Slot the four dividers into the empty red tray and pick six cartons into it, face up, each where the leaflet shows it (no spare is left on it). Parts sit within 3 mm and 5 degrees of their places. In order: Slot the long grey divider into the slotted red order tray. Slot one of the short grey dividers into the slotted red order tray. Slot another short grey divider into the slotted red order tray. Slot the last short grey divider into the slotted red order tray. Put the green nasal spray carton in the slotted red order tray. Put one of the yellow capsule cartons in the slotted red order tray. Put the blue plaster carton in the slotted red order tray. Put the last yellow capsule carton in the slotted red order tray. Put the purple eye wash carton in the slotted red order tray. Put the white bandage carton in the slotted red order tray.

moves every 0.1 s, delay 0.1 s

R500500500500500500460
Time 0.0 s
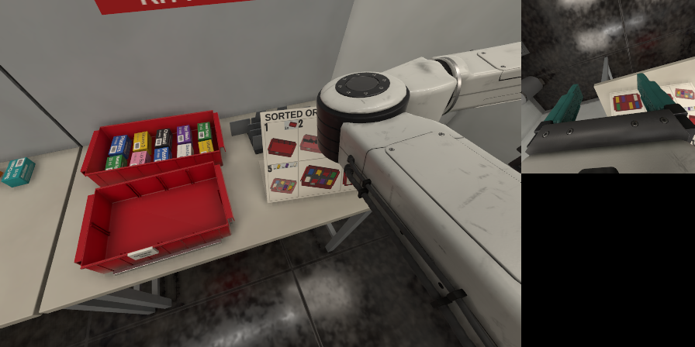C554 R610585300500600500402500480094e530543305 E489554

R500496500500501500460e499492501
R500489500500504500460e498481502
R500478500500507500500e499466503
R500469500500511500460e499457503
R500468500500511500460
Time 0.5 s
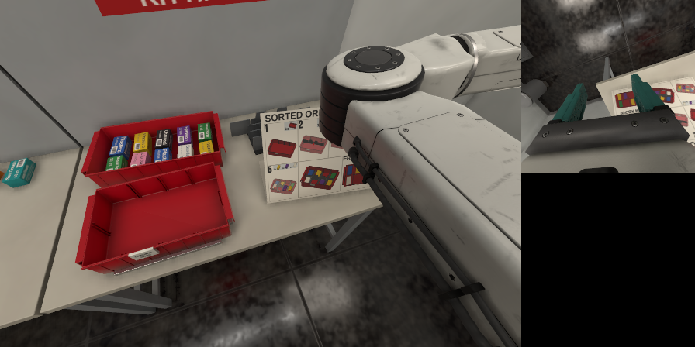C554 R610580300500600500401500487072e529536305 E489554

R500475499500508500460
R500486499500504500460
R500495500500502500468
hold
hold
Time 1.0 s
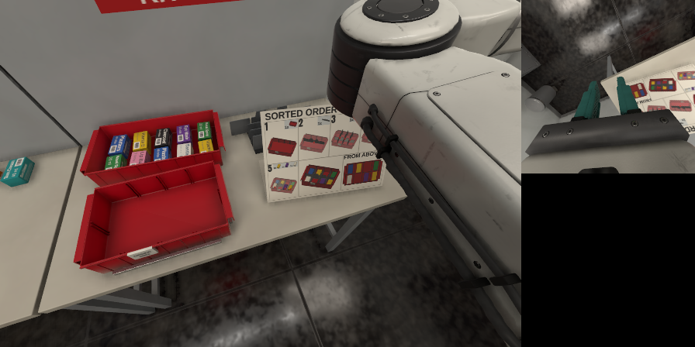C554 R610570300500600500400500498022e529525306 E489554

hold
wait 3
B502501501
B506502503
B510503506
B514504508
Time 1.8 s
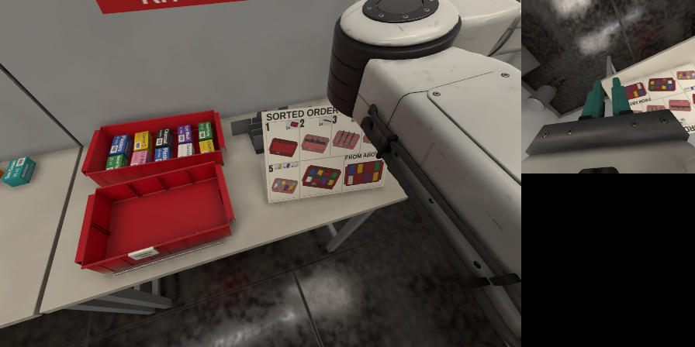C554 R610570300500600500400500498017e529525306 E489554

B517506509
B520507512
B524508514
B527509515
B530510517
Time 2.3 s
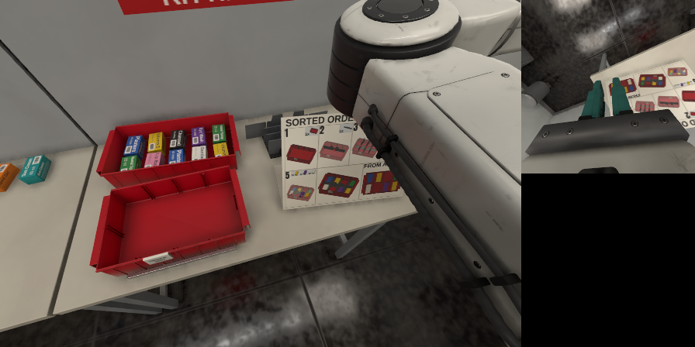C554 R610570300500600500400500498017e529525306 E489554

B532511518
B534512519
B536513521
B538513522
B539513522
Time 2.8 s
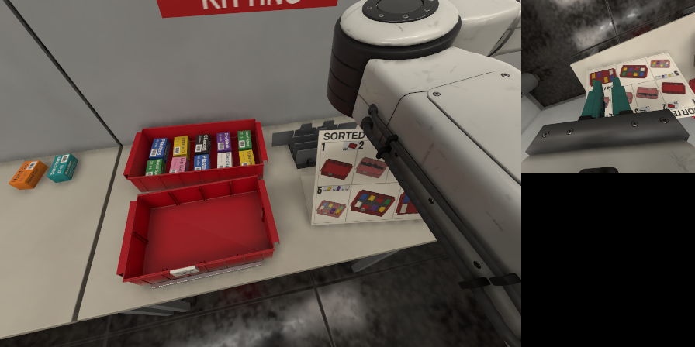C554 R610570300500600500400500498017e529525306 E489554

B539514522
B539514522
B538513522
B538513521
B537513520
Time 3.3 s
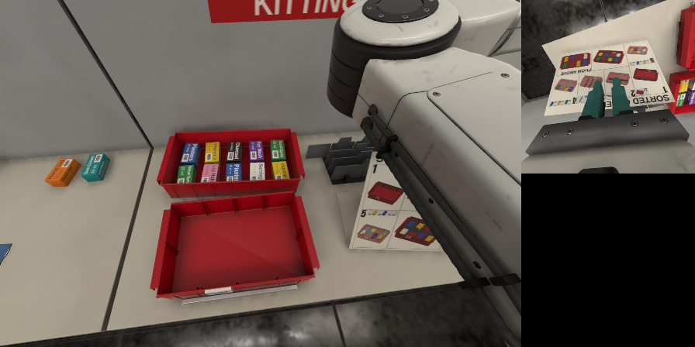C554 R610570300500600500400500498017e529525306 E489554

B535512520
B533511519
B531511518
B529510516
B526509514
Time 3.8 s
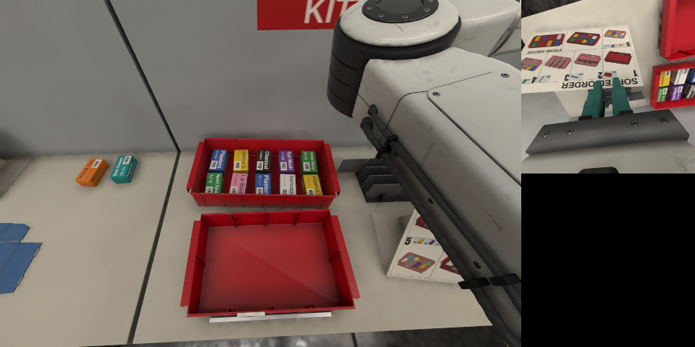C554 R610570300500600500400500498017e529525306 E489554

B522508513
B519506511
B515505509
B511504507
B508503504
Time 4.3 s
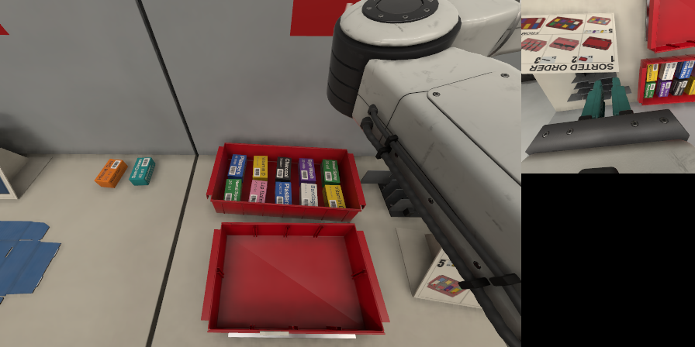C554 R610570300500600500400500498017e529525306 E489554

hold
hold
hold
hold
hold
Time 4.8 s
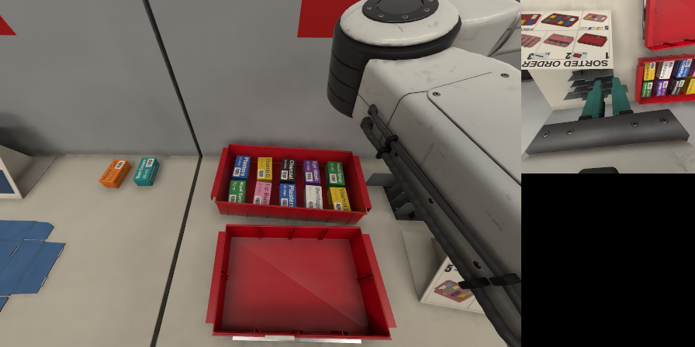C554 R610570300500600500400500498017e529525306 E489554

hold
E496503
E480517
E458535
E446544
E455537
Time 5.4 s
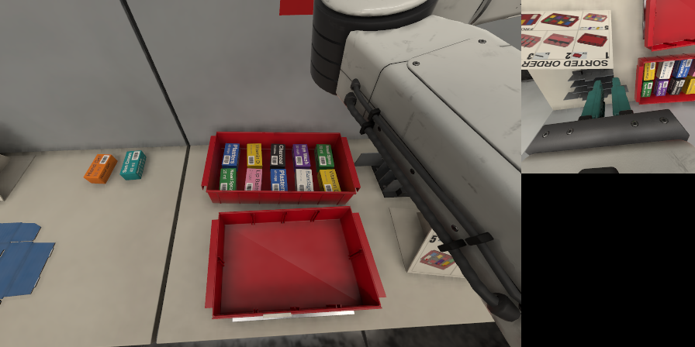C558 R603568313500600500401500488017e522524310 E483559

hold
hold
hold
hold
hold
hold
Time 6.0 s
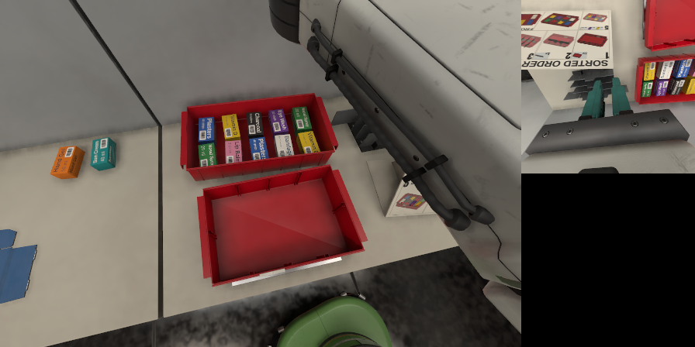C564 R592567327500600500403500476017e512523314 E476565

R501502502500502500500
R502505506500505500500
R503511512500510500500
R505515517500514500500
R506518521500517500500
R507520523500519500500
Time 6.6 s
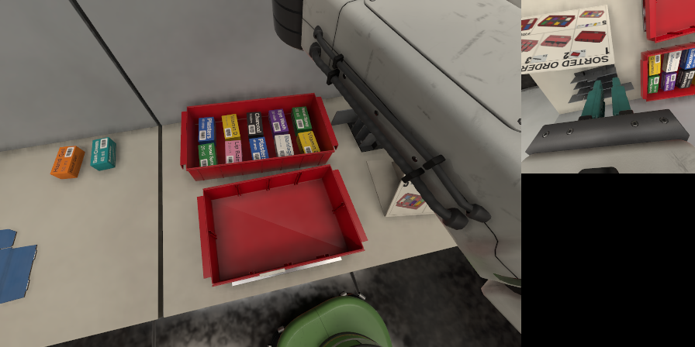C564 R593571331500600500401500488017e514525315 E476565

R506521523500520500500
R506520523500520500500
R506520524501520500500e510505504
R507521523501520500500
R507520523501520500500
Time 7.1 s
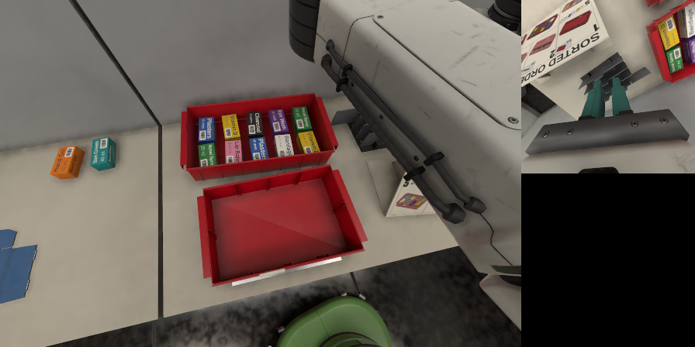C564 R597582344500600500403500524017e519530317 E476565

R506520523500519500500
R506520524500519500500
R507521524500520500500
R507521523501520500500
R506520523501519499500
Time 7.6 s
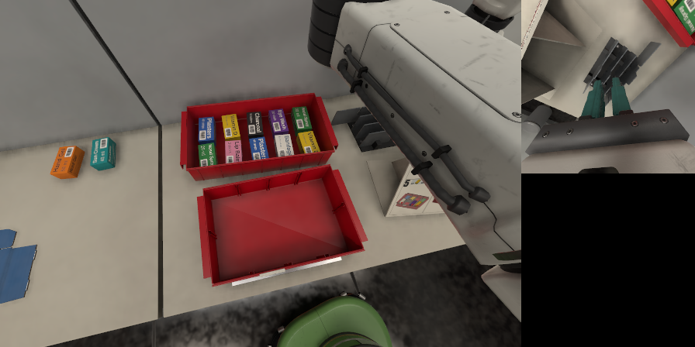C564 R600593356500600499418500557017e527535319 E476565

R506520523501519499500e516505504
R507521524500520500500
R507520524500520500500
R506520523501520500500
R506520523501520500500
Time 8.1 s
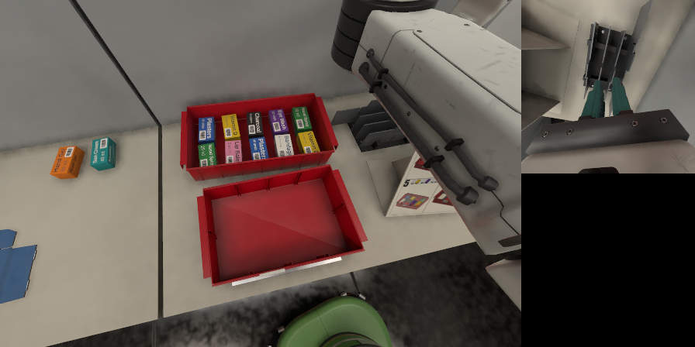C564 R603604369500600499443501582017e536539321 E476565

R507521523501519500500
R506521522501518500500
R505520519501516500500
R504518513500511500500
R503515508500506500500
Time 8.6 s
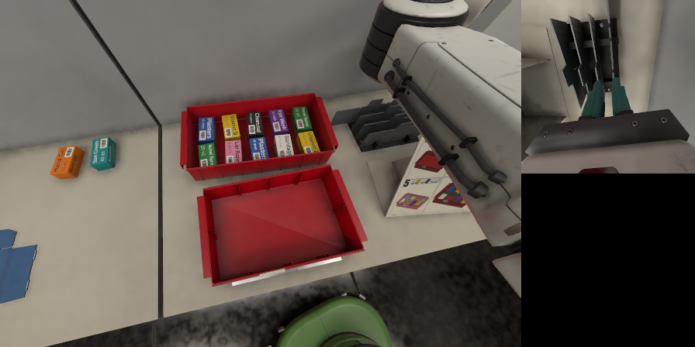C564 R606616381500600500475500597017e551545322 E476565

R501508503
R500503501501501500500
hold
hold
R499504499
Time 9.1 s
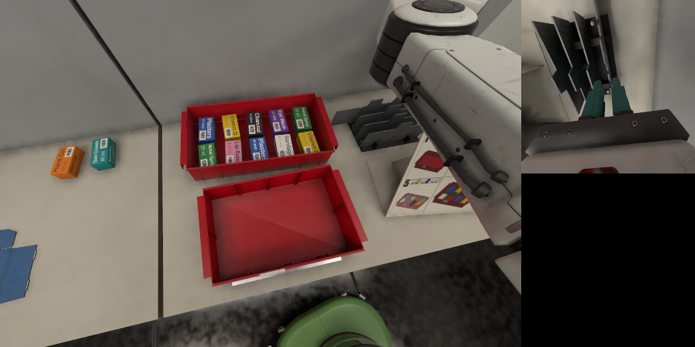C564 R607620382500600500479500598017e553546322 E476565

R498511499
R498520499
R499527500
R500532500
R500531500e512513496
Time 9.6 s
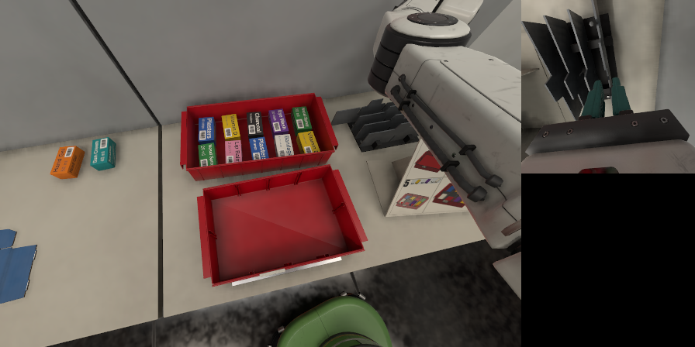C564 R606627382500600500479500598017e554550321 E476565

R500524499e509509497
R500515500
R500508500
hold
hold
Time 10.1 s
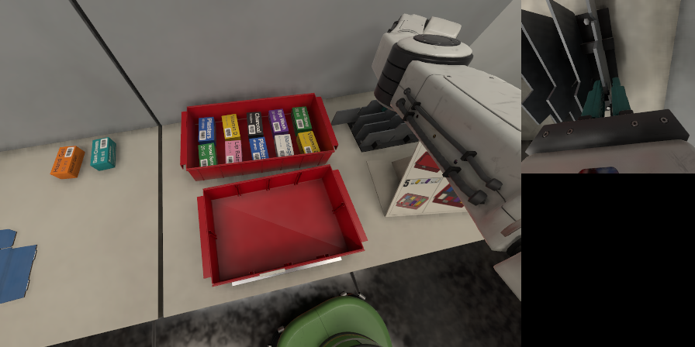C564 R606639382500600500479500598017e559555319 E476565

R500499500500500499483
hold
R500499499500500500500
hold
hold
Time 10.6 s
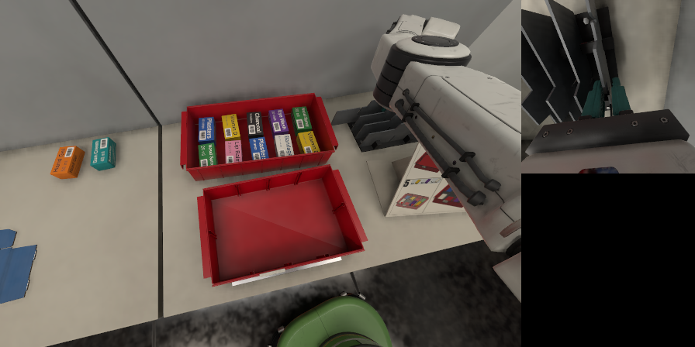C564 R606638382500600500479500598017e558555319 E476565

hold
R500500500
hold
hold
hold
R500494500
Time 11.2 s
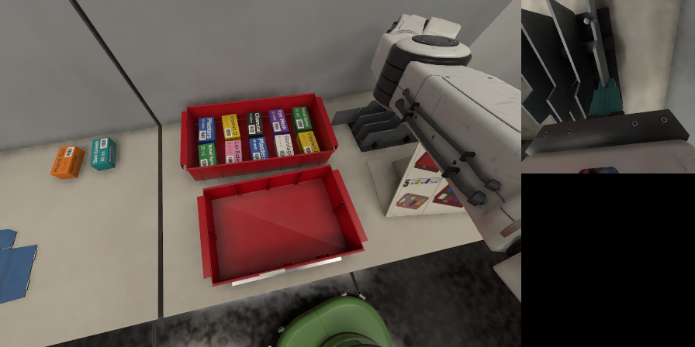C564 R606638382500600500479500598002e558555319 E476565

R500486500
R500473500
R500463500
R499456499
R497455497e482476505
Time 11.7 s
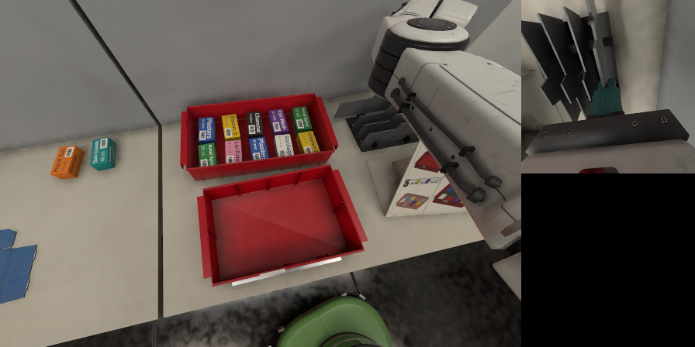C564 R606626382500600500479500598002e554551321 E476565

R491456492e475476504
R483460485e464479500
R472470477e454486496
R465481470e448493491
R460492465e445497486
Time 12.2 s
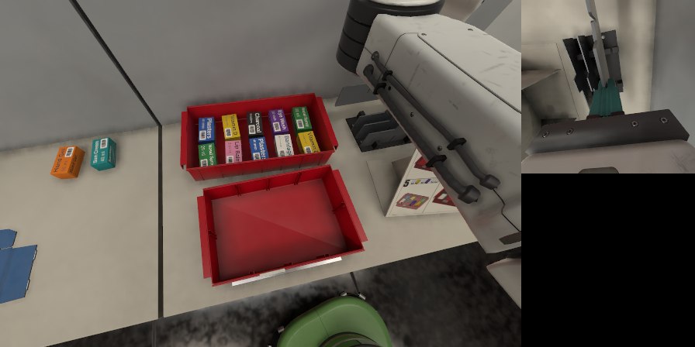C564 R595606373500600501479499598002e532539320 E476565

R459498463
R458500463
R458500463
R458501463e453501473
R458501463e454498470
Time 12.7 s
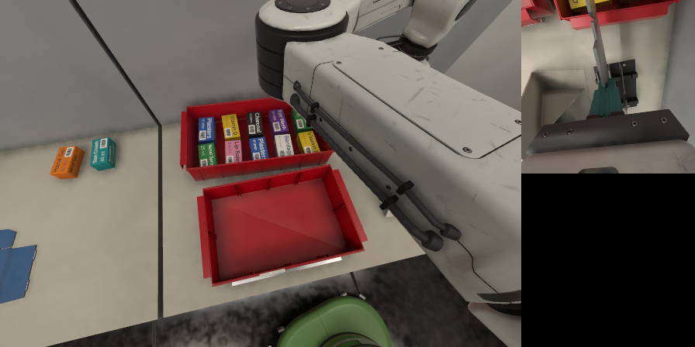C564 R574605354500600501479499598002e505540308 E476565

R458500463
R458500463
R458500463
R458500463e461497458
R458501463e465497456
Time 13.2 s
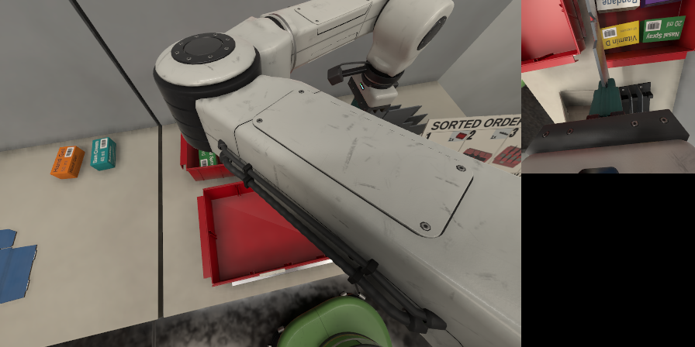C564 R552605334500600501479499598002e483540289 E476565

R458500464e467496453
R458500464e470497450
R458500463e472493447
R460500462
R463500460
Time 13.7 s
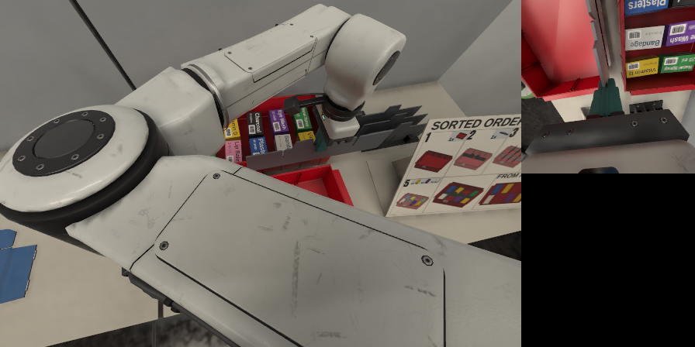C564 R532606317500600500479500598002e470538267 E476565

R466500457e485509436
R469499454e490511433
R473500453
R477503453
R481511459
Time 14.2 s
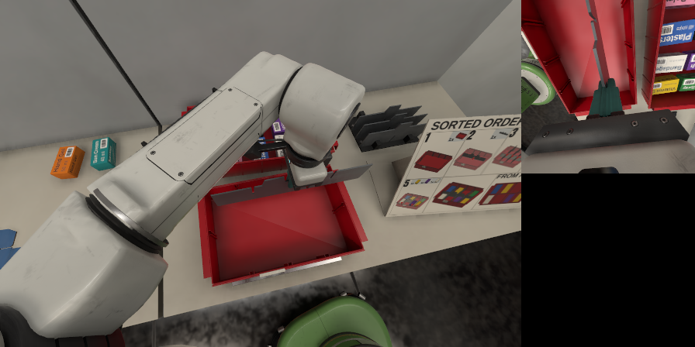C564 R516606293500600501479499598002e463539233 E476565

R486518468
R492520481
R497516492
R499508498
R499502500
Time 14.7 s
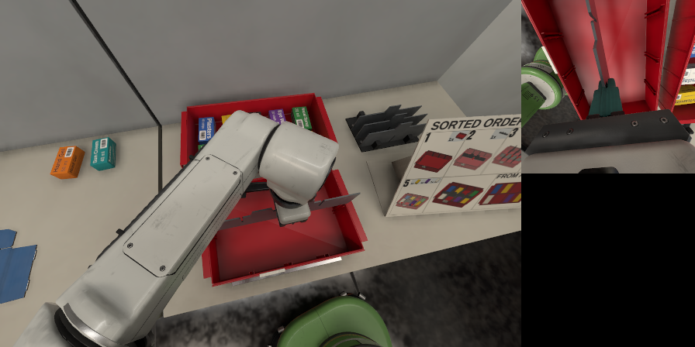C564 R511614282500600500479500598002e465542214 E476565

hold
hold
hold
R500504501
R500508501
R500512501
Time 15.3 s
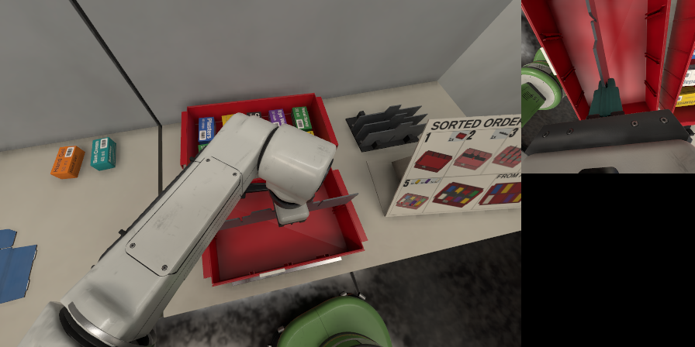C564 R510616282500600500479500598002e465542214 E476565

R500513500
R501515500
R500516500
R500519500
R500522500
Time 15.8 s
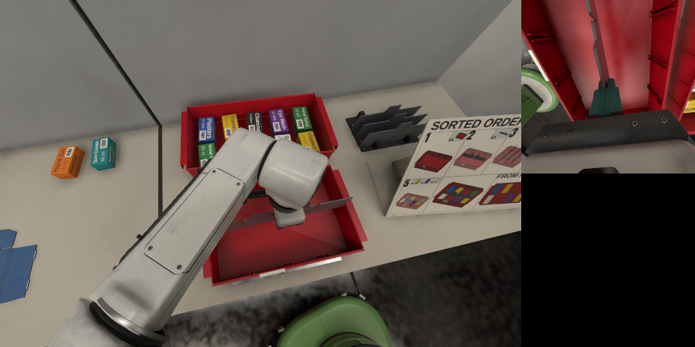C564 R510624282500600500479500598002e466547215 E476565

R500524500
R501524500
R501521500
R500517500
R500513500
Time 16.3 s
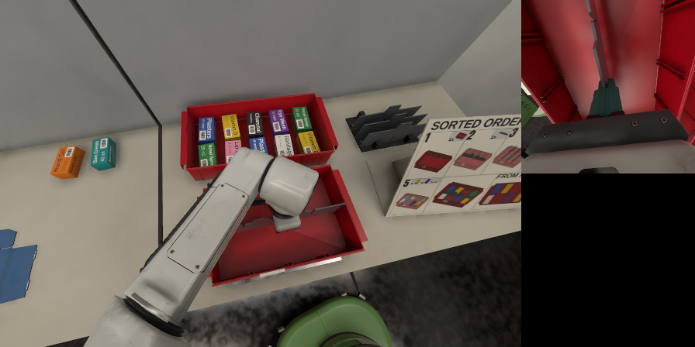C564 R511636282500600500479500598002e468554215 E476565

R500509499
hold
R500501500
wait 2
R500502500500500500515
hold
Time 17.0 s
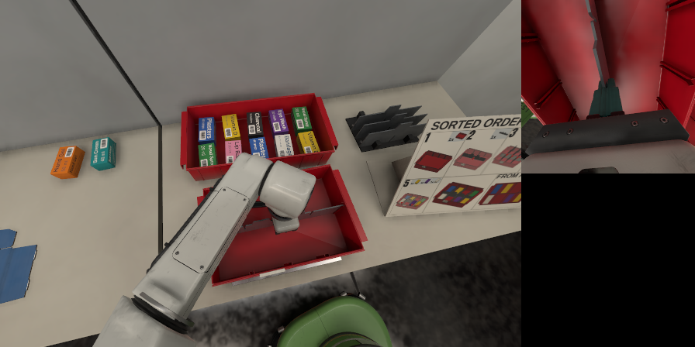C564 R511639282500600500479500598002e468556215 E476565

hold
hold
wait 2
R500499500
hold
hold
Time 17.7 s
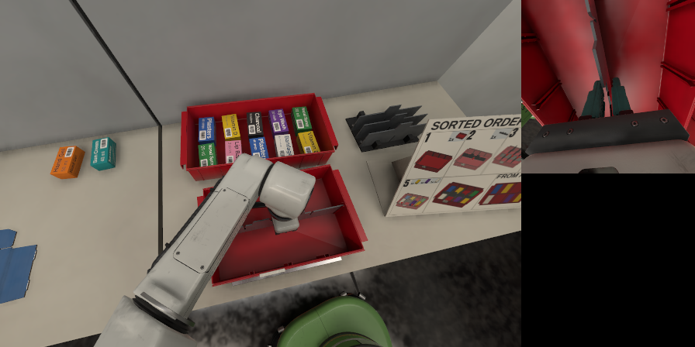C564 R511639282500600500479500598017e469556215 E476565

hold
R500493500
R500485500
R500474500
R502465502
R507459508
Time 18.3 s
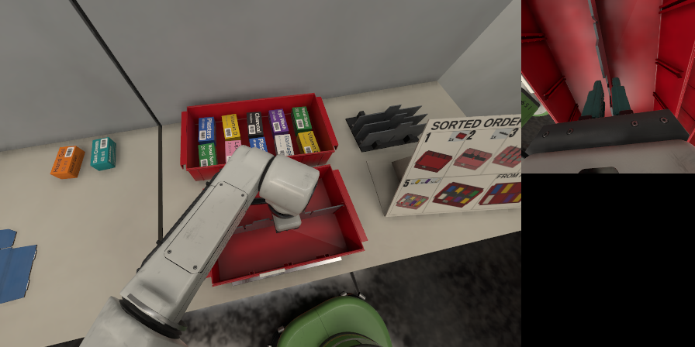C564 R510631282500600500479500598017e468553215 E476565

R515461515
R524471525
R532483533
R536493539
R538498540
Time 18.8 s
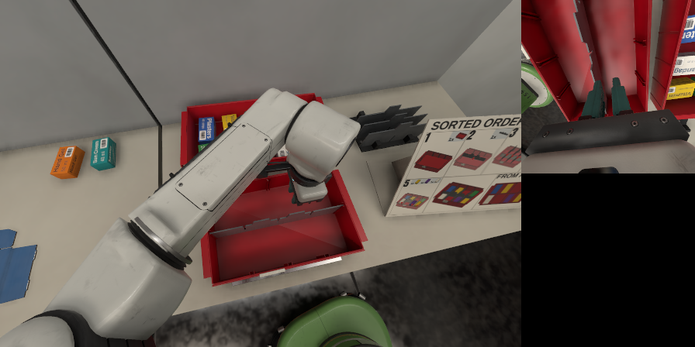C564 R522616294500600500479500598017e465549231 E476565

R538499541e515511565
R539500540e519508563
R539500540
R538500540
R538499540
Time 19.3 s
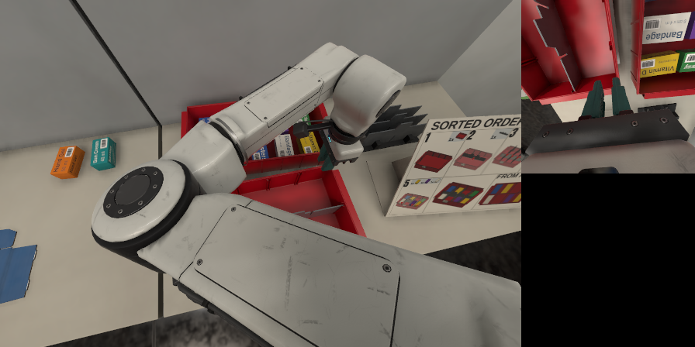C564 R542616316500600499479501598017e473554265 E476565

R538500540
R538500540
R538500541e534498543
R538499541
R538499540
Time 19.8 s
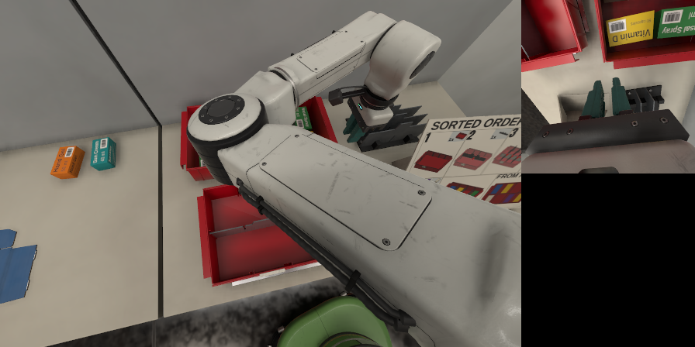C564 R562616337500600499479501598017e490556290 E476565

R540499537
R542500534
R546500527e544495529
R550499520e545494526
R553499511e545496522
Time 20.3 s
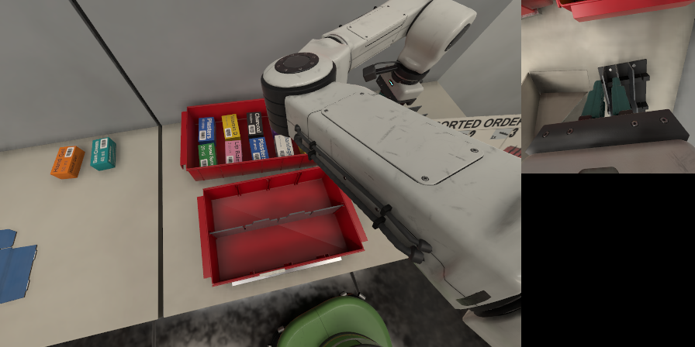C564 R584616354500600499479501598017e512555308 E476565

R554500504e545499518
R550502500e540500513
R543504498
R529507498
R517508499
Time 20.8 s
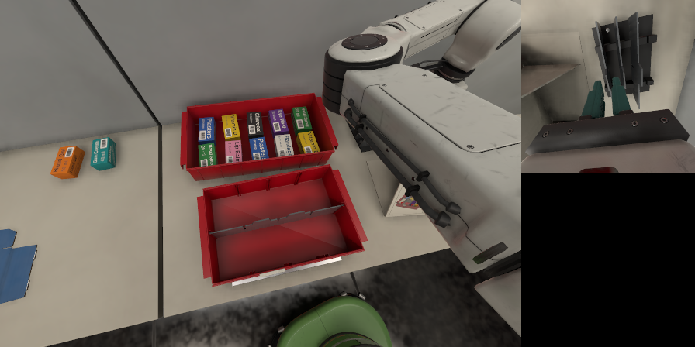C564 R609618356500600500479500598017e535554317 E476565

R507505500
hold
hold
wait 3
R499499500
hold
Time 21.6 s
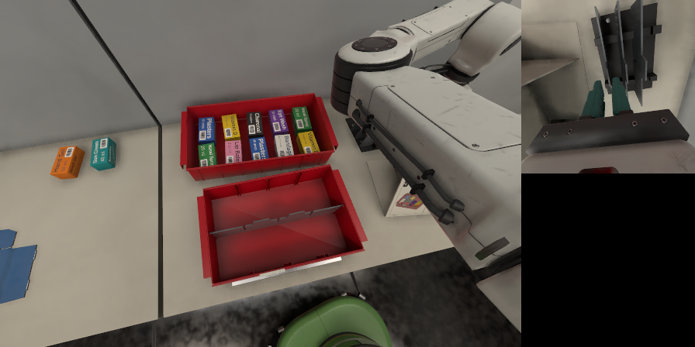C564 R612619356500600500479500598017e539555318 E476565

hold
hold
R500505500
R500512500
R500522500
R500528499
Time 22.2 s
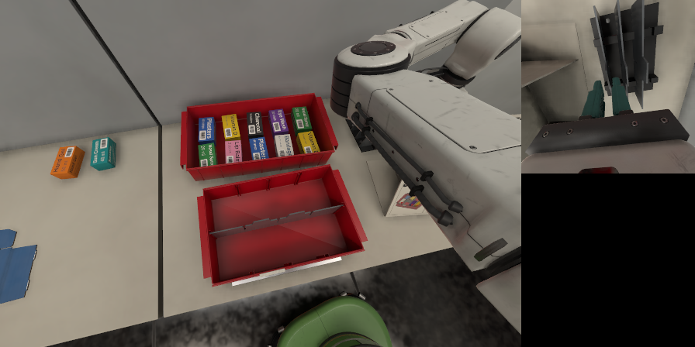C564 R612623356500600500479500598017e539557317 E476565

R500525499
R500517500
R500508500
hold
hold
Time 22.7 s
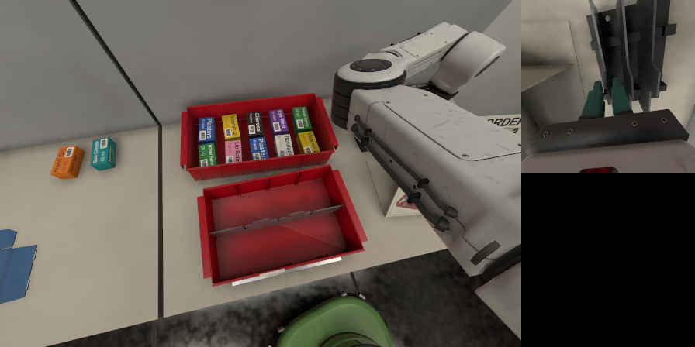C564 R612632356500600500479500598017e540562316 E476565

R500499500500500500483
hold
hold
hold
hold
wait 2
